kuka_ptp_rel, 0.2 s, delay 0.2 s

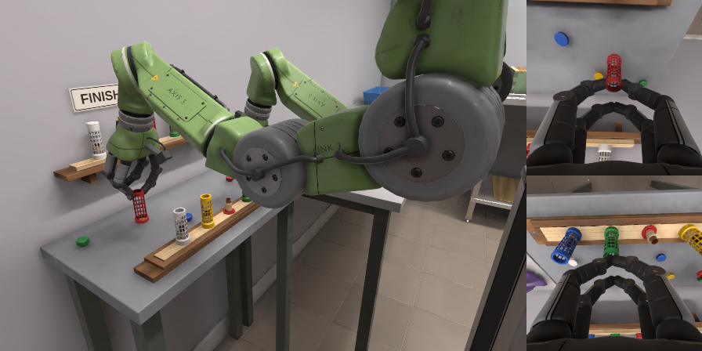R joints -21 -14 45 95 123 135 57, 487 -71 910, 35 1 -94, -1 100 1, 0, tips 18 -5 145, 18 3 142, -18 4 146, -18 -4 146. L joints -4 -9 65 59 37 -117 -46, 591 167 922, 35 0 -94, -1 100 0, 15, tips 18 14 145, 18 -17 145, -18 -4 141, -18 5 141. Torso joints 701. Base. Camera 29 509 1191, 51 -77 -38, -83 -55 -1

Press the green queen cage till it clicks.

R: PTP_REL {A1 -0.03, A2 -0.74, A3 5.39, A4 -1.02, A5 -4.61, A6 6.37, A7 -4.88}
R: SET_thumb({thumb_x 0.0, thumb_y -34.1, thumb_z 23.0})
R: SET_index({index_x 0.0, index_y 39.4, index_z 34.3})
R: SET_middle({middle_x 0.0, middle_y 40.0, middle_z 39.0})
R: SET_ring({ring_x 0.0, ring_y -39.9, ring_z 39.0})
L: PTP_REL {A1 -5.41, A2 -4.19, A3 4.77, A4 1.61, A5 0.50, A6 -3.91, A7 6.96}
L: GRIP(0.4)
